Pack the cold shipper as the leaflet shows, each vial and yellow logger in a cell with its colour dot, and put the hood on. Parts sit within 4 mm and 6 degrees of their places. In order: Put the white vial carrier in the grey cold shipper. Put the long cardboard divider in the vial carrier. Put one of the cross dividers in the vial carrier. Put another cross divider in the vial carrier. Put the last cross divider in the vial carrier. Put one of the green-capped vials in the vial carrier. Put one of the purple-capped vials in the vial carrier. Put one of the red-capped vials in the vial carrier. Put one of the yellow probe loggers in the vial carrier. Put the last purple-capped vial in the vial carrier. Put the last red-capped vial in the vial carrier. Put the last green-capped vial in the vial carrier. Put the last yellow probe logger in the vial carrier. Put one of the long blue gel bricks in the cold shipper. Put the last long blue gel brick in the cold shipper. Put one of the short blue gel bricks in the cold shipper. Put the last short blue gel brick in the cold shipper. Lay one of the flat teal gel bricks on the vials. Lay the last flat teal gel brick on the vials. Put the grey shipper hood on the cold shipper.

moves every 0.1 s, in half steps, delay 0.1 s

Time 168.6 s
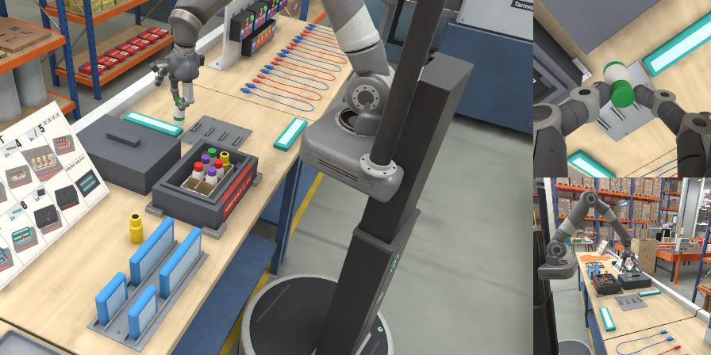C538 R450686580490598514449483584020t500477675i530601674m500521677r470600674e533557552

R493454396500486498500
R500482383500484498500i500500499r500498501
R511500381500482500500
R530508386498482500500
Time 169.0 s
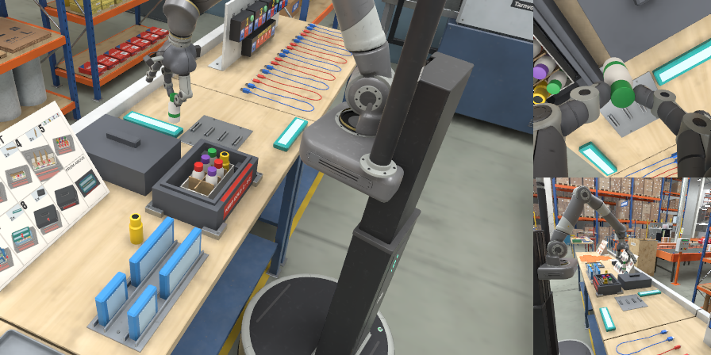C538 R450675555489599513439483577020t500477675i530599675m500521677r470595676e540551541

R548506390498482500500i500496501
R566506400500482500500
R578510409500482500500
R580528418498484500500
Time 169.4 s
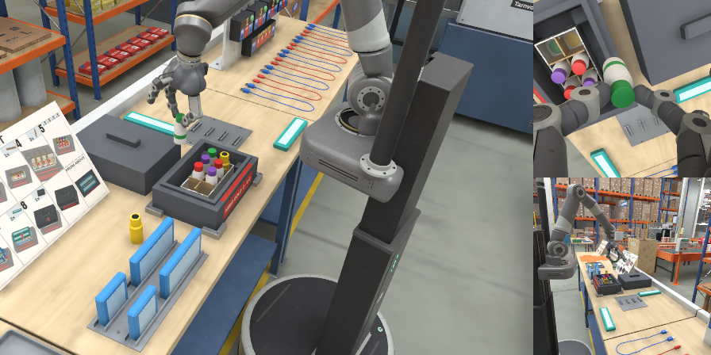C538 R459676534488599512430483569020t500477675i530596675m500521677r470594677e546548536

R574548429498486500500
R554564451500490498500
R533572471500494498500
R516562485
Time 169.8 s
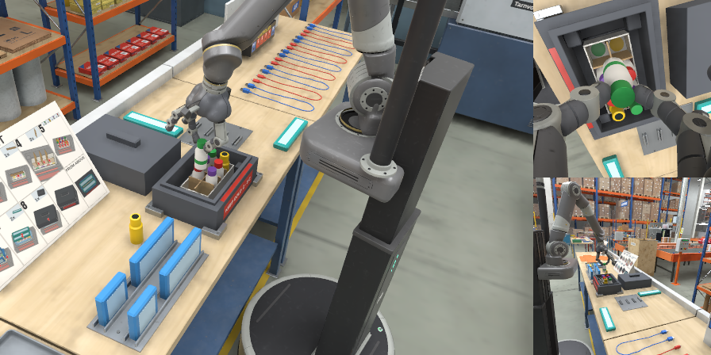C538 R475686519486598511423483561020t500477675i530595676m500521677r470594677e550547531

R505544495498498500500
R502522498
hold
hold
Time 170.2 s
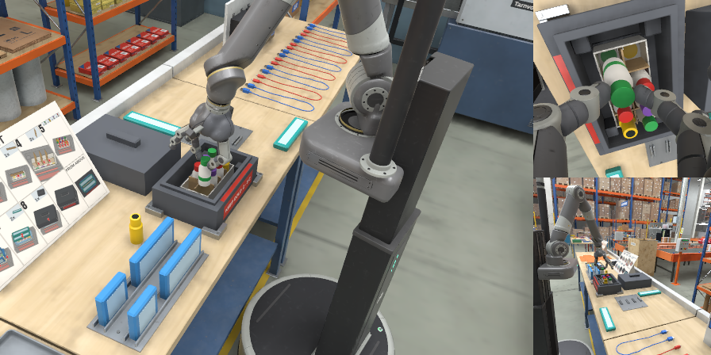C538 R477696517487599510422483560020t500477675i530595676m500521677r470594677e543549530

hold
R500502500
R500506500
R502510498
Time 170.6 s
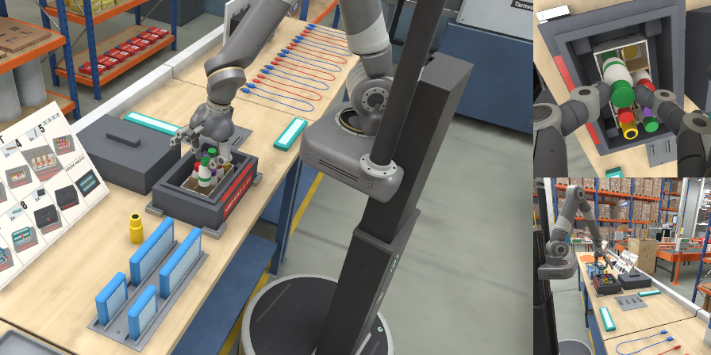C538 R477696517487599510422483560020t500477675i530595676m500521677r470594677e543549530

R502510498
R502510498
R500510500
R500510500
